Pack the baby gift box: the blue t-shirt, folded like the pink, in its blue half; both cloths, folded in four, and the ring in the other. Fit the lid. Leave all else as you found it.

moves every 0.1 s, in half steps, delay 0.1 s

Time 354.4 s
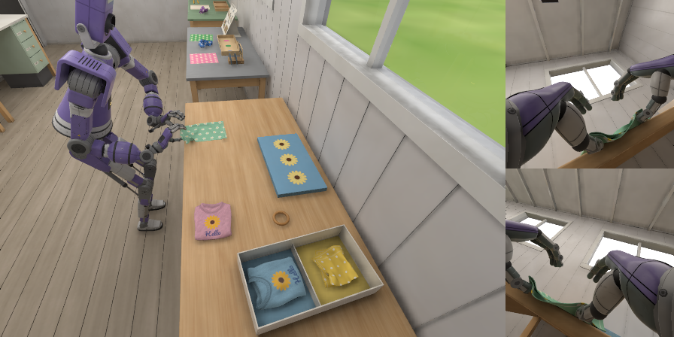C544 R414698523574529560523404518059t515510624i521584625m504584625r488585622e309681475 L407699547590526465475596509059t515490624i521416625m504416625r488415621e343669626

R517498508484500518500e509498459 L512492496506500517500
R519498508484500518500e518500449 L514492496506500517500
R521496509484500518500 L517492494506500517500
R521498509486500518500 L518494496506500517500
R515500504491500509500
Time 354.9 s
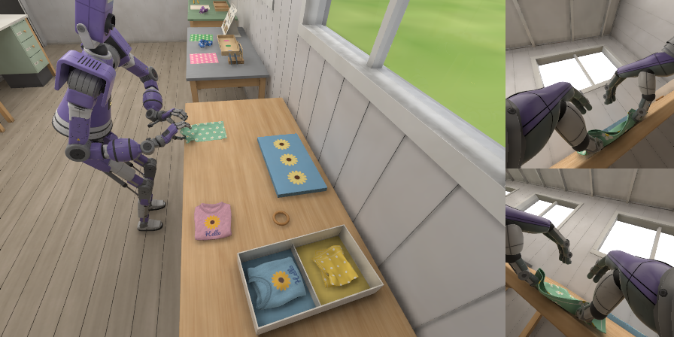C544 R420698526567551554540414532059t515510624i521584625m504584625r488585622e314681460 L411698546584544468459590516059t515490624i521416625m504416625r488415621e344665630

L502498500
R500500500500500500500
L500500500
R500500500
Rt500504500i500497500m500497500r500497500 L500500500500500502500t500495500i500503500m500503500r500503500
R500500502497500504500t500506500i500495500m500495500r500495500 L500500500503500506500t500493500i500505500m500505500r500505500
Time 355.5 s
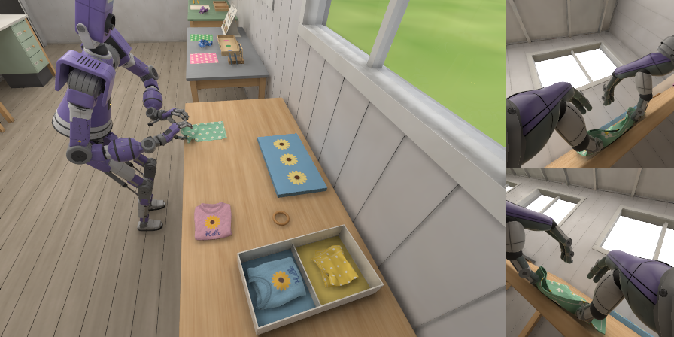C544 R421698525566553553541415533059t515510624i521584625m504584625r488585622e315681458 L411698546583545468458589516059t515490624i521416625m504416625r488415621e344664630

R502500502495502509500t500506500i500495500m500495500 L502500500503500510500i500505500m500505500r500505500
R504502501492502515500t500505500i500495500m500495500r500495500 L504502499502498514500t500496500i500505500m500505500r500505500
R506502503489502522500i500498500m500499500r500494500 L506504499503498520500t500497500i500502500m500501500r500506500
R506504501487504526500t501513498i500493499m500497499r500494500 L506504499503496526500t501488498i500507499m500503499r500506500
R506506499488506528500t500502500i500498500m500499500r499498500 L506504499504496528500t500498500i500501500m500501500r500503500
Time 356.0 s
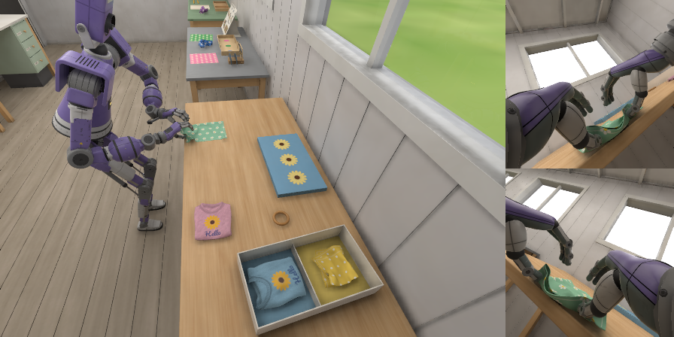C544 R421698526560563549551422537046t515517624i521577625m504578625r488577622e323679447 L412699546578555470448584517045t515483624i521423625m504422625r488423621e343663632

R506506499488506530500t500498500i500501500r499502500 L506504499502496528500t500503500r500498500
R508506499488504530500t499494501i500503501 L508502501502496528500
R508504501488504532500i500501500 L508500501502496528500
R508504501488504532500e592468478 L506500499500496528500e523486503
R506504501491504525500e581468483 L506500499499496522500
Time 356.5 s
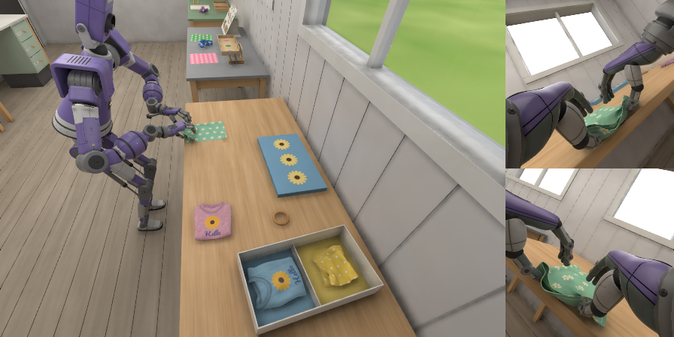C544 R422701526543581539571443541044t515518625i521577626m504577625r487577622e348671431 L413700546563573474428567517044t515482624i521424625m504423625r488423621e345661633

R504500503494504519500e575466488 L504502501498496518500
R503500510496502517500e599448487 L504502501498496516500
R503500506496502517500e618426489 L504500501500496514500
R503500504498502514500e610420496 L504500499500498512500
R502500502499502510500e598422505 L504500499499498508500
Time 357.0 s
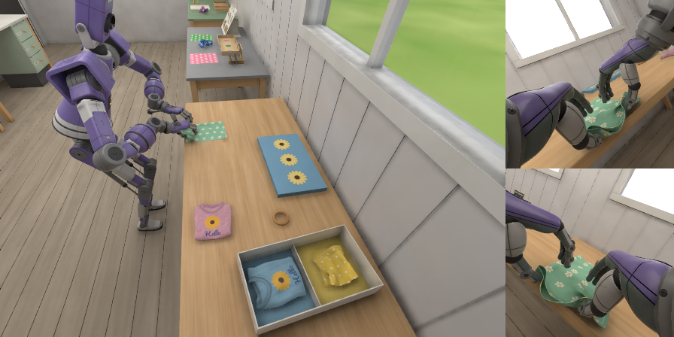C544 R423702527528590533581460542044t515517625i521576625m504577625r487577622e373658427 L414701546550583475417554513044t515483624i521424625m504423625r488423621e350659633

R502502500499502510500e589422515 L502500500499498506500
R495502511500500512500e595414532 L502500500499498508500
R496502513500500512500e602402551 L502500500499498508500
R505502493495502509500e599382562 L502500502499498508500
R506504487495502509500e589378579 L502502502499498508500
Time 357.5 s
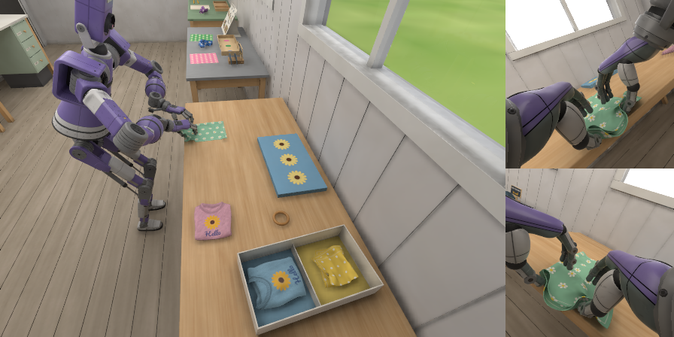C544 R422702529519592533586467540044t515517625i521576625m504577625r487577622e399636433 L414701546544586475413547511044t515483624i521424625m504423625r488423621e352658633

R508502487495502507500e573388593 L502500500499498508500
R509500491495502505500e543426567 L500500500499500506500
Re516468530
R496500501 L500500500
R498500500
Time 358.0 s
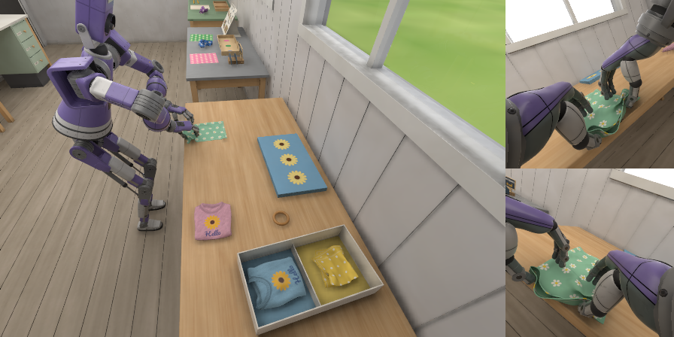C544 R424703525516594530588473539044t515517625i521576625m504577625r487577622e413614449 L414701546539589475410542510044t515483624i521424625m504423625r488423621e353657633

hold
hold
hold
R500500502
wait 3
R496502499t500506500i500495500m500495500r500495500 L498502500t500495500i500504500m500505500r500504500
Re495512491 L496502501
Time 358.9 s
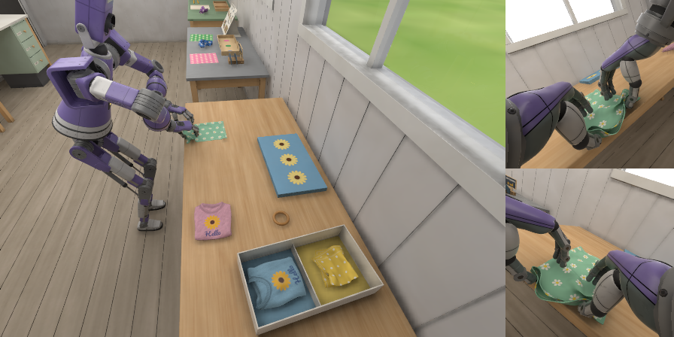C544 R424703526516594530588473539044t515517625i521576625m504577625r487577622e414614449 L414701546539589475410542510044t515483624i521424625m504423625r488423621e353657633

R496502499t500506500i500495500m500495500r500495500 L494504501i500504500m500505500r500504500
R494502497t500505500i500495500m500495500r500495500e490518485 L494504501t500496500i500504500m500505500r500504500
R494502497t500505500i500496500m500495500r500495500e490516483 L494504501i500504500m500505500r500504500
R494504497t500505500i500495500m500495500r500495500e490516485 L494504501t500497500i500504500m500505500r499504500
R494504499t500505500i500495500m500495500r500495500e492516487 L494504501t500497500i500504500m500505500r499504500
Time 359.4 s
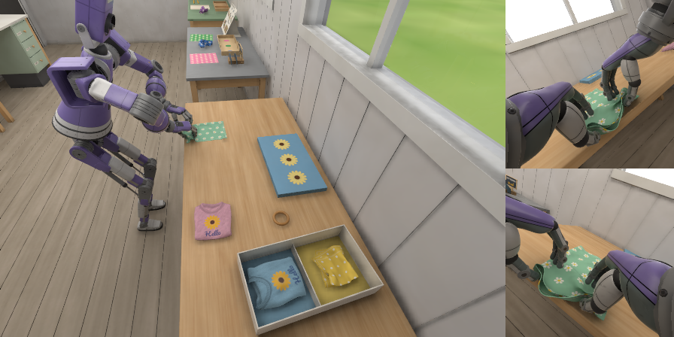C544 R422703525516594530588473539028t515526625i521568625m504569625r487569622e412617446 L413702546539589475410542510030t515477624i521431625m504431625r488430621e352657633

R496502499t500505500i500495500m500495500r500495500e490516485 L496504501t500497500i500504500m500505500r500504500
R496502497t500505500i500495500m500495500r500495500e490514485 L496504501t500496500i500504500m500505500r500504500
R496502497t500505500i500495500m500495500r500495500e490512487 L496502501t500496500i500504500m500505500r500504500
R494504497t500505500i500495500m500495500r500495500e491514489 L494504501t500496500i500504500m500505500r500504500
R496502499t500506500i500495500m500495500r500495500e490514487 L494504501t500496500i500504500m500505500r500504500
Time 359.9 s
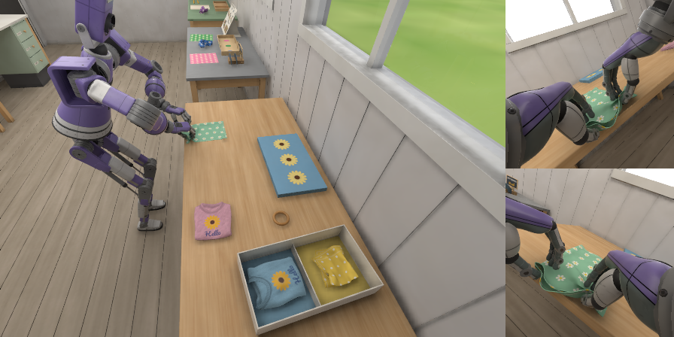C544 R421704524516594530588473539013t515533625i521560625m504561625r487561622e409621443 L412703546539589475410542510019t515472624i521437625m504439625r487436621e351658633

R496504499t500506500i500495500m500495500r500495500e490516487 L494504501t500496500i500504500m500505500r500504500
R494504497t500506500i500495500m500495500r500494500e491514489 L494504501t500496500i500504500m500505500r500504500
Rt500507500i500494500m500495500r500494500e493508491 Lt500496500i500504500m500505500r500504500
Rt500508499i500493499m500494499r501494500 Lt500496500i500504500m500505500r500504500
R500502500t500506499i500492498m500493499r501494500 Lt499496500i500505500m500505500r500504500
